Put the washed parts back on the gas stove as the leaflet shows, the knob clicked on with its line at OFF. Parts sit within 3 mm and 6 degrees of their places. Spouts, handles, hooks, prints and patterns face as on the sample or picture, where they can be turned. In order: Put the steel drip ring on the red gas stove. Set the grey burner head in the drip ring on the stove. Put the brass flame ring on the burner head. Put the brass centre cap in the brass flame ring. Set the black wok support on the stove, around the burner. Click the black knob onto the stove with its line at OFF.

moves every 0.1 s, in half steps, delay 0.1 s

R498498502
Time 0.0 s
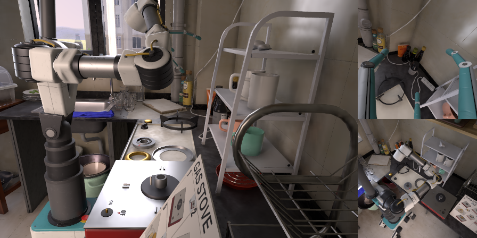C519 R507515536567547557560510421175t500404700i583548700m417548700e483520419

B496504500
B486512500
B476521500
B472526500
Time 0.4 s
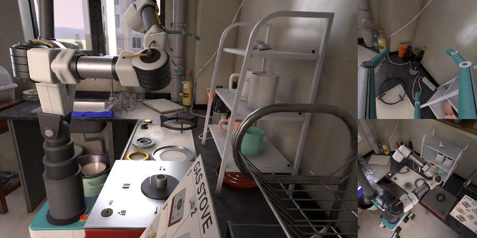C519 R502515539567547558560511421175t500404700i583548700m417548700e477520424

B476523500
B486513500
hold
R504498482
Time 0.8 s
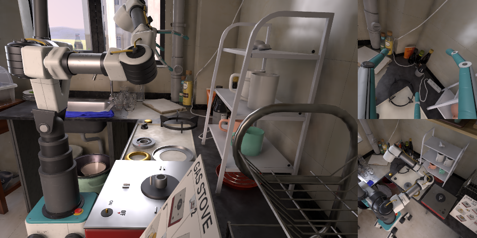C519 R494515549567547557560509421175t500404700i583548700m417548700e470520430

hold
hold
hold
hold
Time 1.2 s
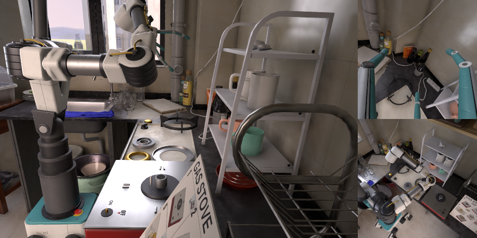C519 R495515545567547557560510421175t500404700i583548700m417548700e470520428

hold
hold
hold
hold
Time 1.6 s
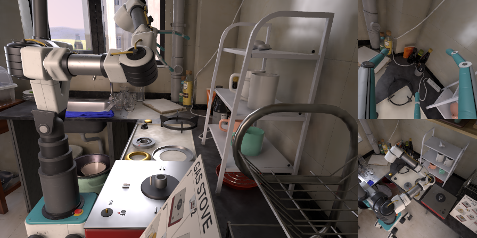C519 R495515546567547557560510421175t500404700i583548700m417548700e470520429

R500500476500502506500
R502504450500504512500
R503510414502510522500
R505514392502514530500
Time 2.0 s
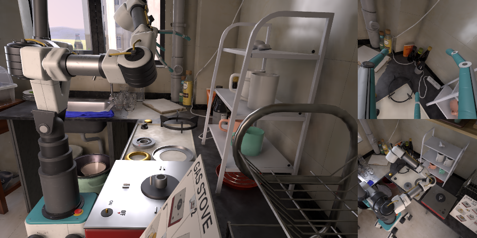C519 R495516539566550556558514420175t500404700i583548700m417548700e469521423

R507520380502518538500
R509524376502522542500
R509532378502524544500
R509540378500526544500
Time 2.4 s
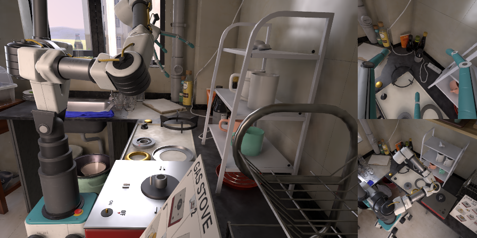C519 R496521518559563550544527414175t500404700i583548700m417548700e465524409

R509546382500526544500
R509554386498528544500
R509562392496530542500
R507572396496532542500
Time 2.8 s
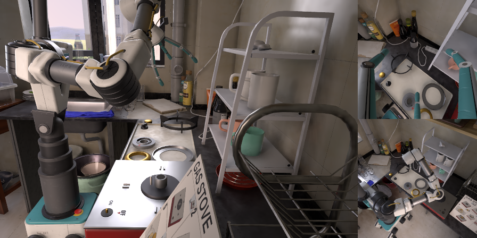C519 R498531498548577542522535409175t500404700i583548700m417548700e459528398

R507580404494532540500e456518434
R507588410494534538500e456516438
R507596418492534538500
R508604426492534536500
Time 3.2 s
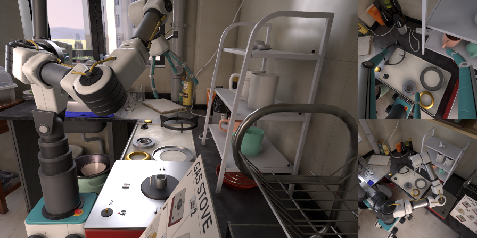C519 R498546482537588531496535406175t500404700i583548700m417548700e452531388

R508612436490536536500
R508616446488536534500
R506620456486538534500
R506624464486538532500e490520494
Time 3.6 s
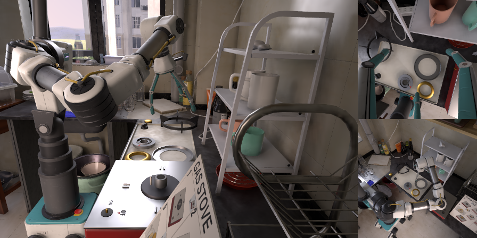C519 R499566471523595520471526408175t500404700i583548700m417548700e449537385

R504628472484538530500e496518500
R504628478484538528500
R504626486484536526500
R504620492484534524500
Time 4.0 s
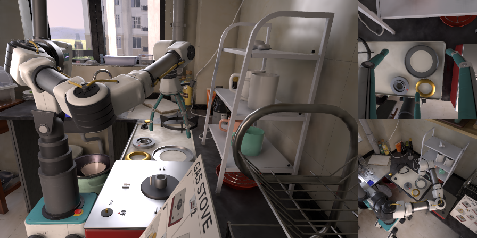C519 R499588466509599508448512415175t500404700i583548700m417548700e449541387

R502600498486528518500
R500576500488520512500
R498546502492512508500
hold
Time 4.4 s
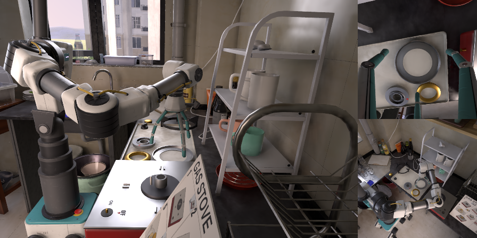C519 R499602464500600501437501423175t500404700i583548700m417548700e451546391

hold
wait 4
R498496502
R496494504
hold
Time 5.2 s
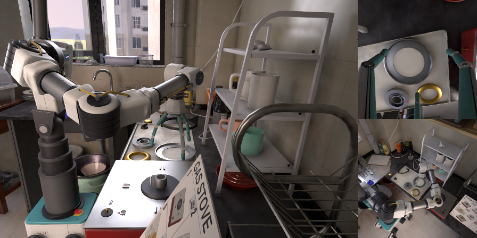C519 R499603465500600500436500423175t500404700i583548700m417548700e451547392

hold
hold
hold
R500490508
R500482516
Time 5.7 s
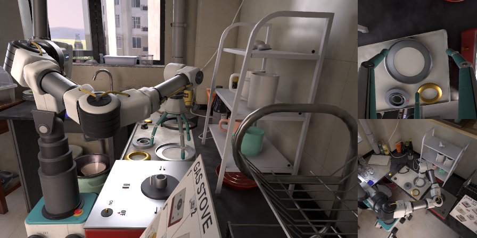C519 R499603465500600500436500423175t500404700i583548700m417548700e451547392

R502480532500500498500
R504484544e522486526
R504494542e520482522
R502502530e514484514
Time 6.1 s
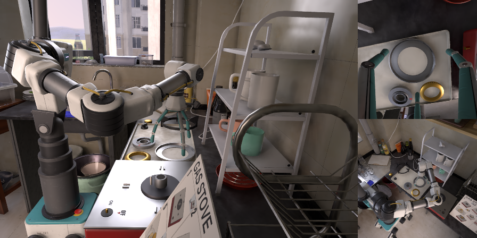C519 R500601470500600500436500423175t500404700i583548700m417548700e454545396

R500506516e506490504
hold
hold
hold
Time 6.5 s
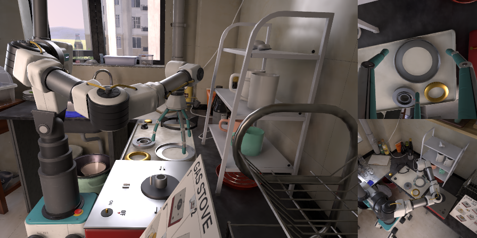C519 R500602472500600500436500423175t500404700i583548700m417548700e455543397

hold
R498506502
R498516502
R498530502
R498540502
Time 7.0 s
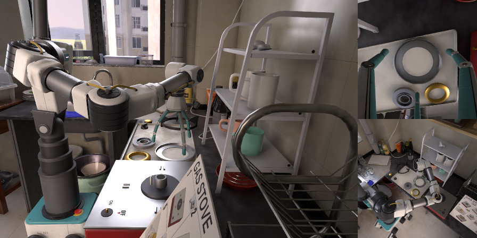C519 R500604473500600500436500423175t500404700i583548700m417548700e455544397

R498544502
R498542502
R498532502
R498522502
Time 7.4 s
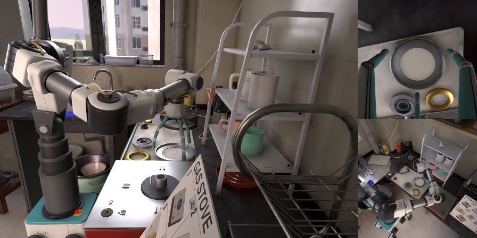C519 R500611473500600500436500423175t500404700i583548700m417548700e454547397

R500512502
hold
hold
hold
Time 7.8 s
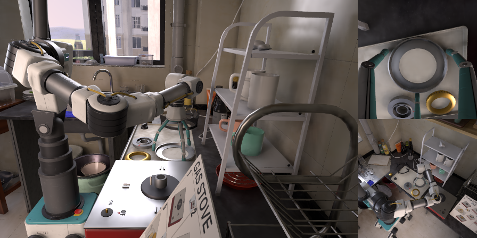C519 R500613473500600500436500423173t500407700i581547700m419547700e454548397

Rt500505500i496498500m504498500
hold
Rt500505500i496498500m504498500
Rt500505500i496498500m504498500
Ri496498500m504498500
Rt500504501i493496502m507496502
Rt500515504i479488506m521488506
Rt500527505i465480506m535480506
Rt500529504i462478505m538478505
Ri462478505
R498486500m538478505
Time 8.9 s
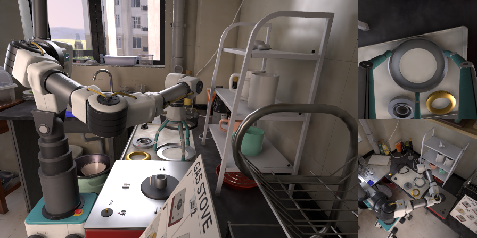C519 R500613473501600500436501423162t500414700i576545700m424544700e454548397

R496468500i461477505
R496440488
R494418464
R490408434500502500500
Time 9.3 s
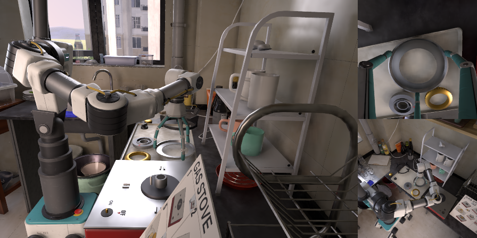C519 R500606471501600500436501423162t500414700i576545700m424544700e454545395

R487414408
R485426390500504502500
R483440380
R483450374i462477505m539479505
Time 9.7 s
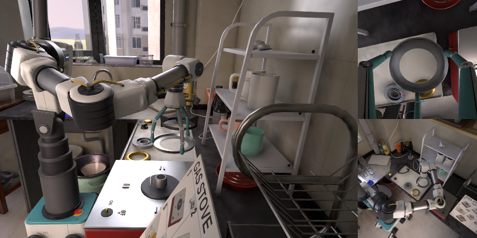C519 R498593454500600500435501424162t500414700i576545700m424544700e447538383

R481458372500502500500
R483464370500504500500
R483468370
R483474368498504500500
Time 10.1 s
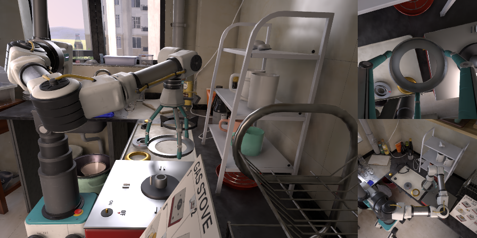C519 R496587432500600501433501425162t500415700i577545700m424545700e434534370

R483478368
R481486366498504500500
R481492366
R483502370498504500500
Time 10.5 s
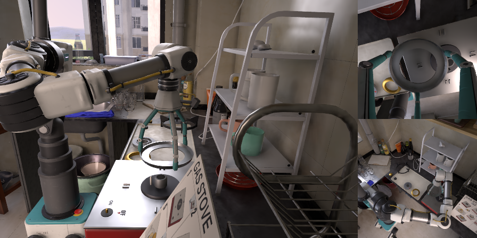C519 R493585410500600500432501427162t500415700i577545700m424545700e420530361

R483512378
R487522402
R490528432498502500500
R494526464
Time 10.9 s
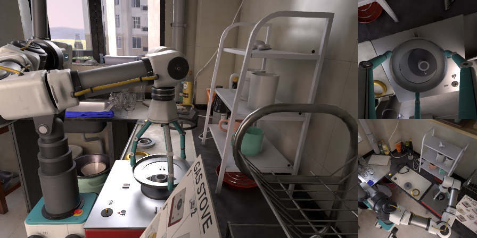C519 R491588392500600500431500428162t500415700i577545700m424545700e410528356

R496516484
hold
hold
hold
